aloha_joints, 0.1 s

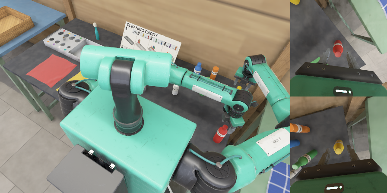R joints 80 34 -83 71 -106 80 -140, 760 -261 162, 19 -2 -98, -5 -100 1, 56. L joints 77 -18 -88 73 74 -89 40, 465 -275 160, 4 -5 -100, -78 -63 0, 56. Torso joints 686. Base. Camera -149 -181 1008, 52 32 -79, 53 -85 0
[1.344, -0.313, -1.537, 1.275, 1.288, -1.553, 0.693, 0.50, 1.389, 0.599, -1.453, 1.242, -1.848, 1.391, -2.438, 0.51, 0.686, 0.000, 0.000, 0.000]

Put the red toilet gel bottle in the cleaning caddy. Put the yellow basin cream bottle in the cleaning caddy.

[1.324, -0.331, -1.552, 1.225, 1.301, -1.566, 0.665, 0.50, 1.375, 0.576, -1.459, 1.201, -1.832, 1.399, -2.457, 0.51, 0.686, 0.000, 0.000, 0.000]
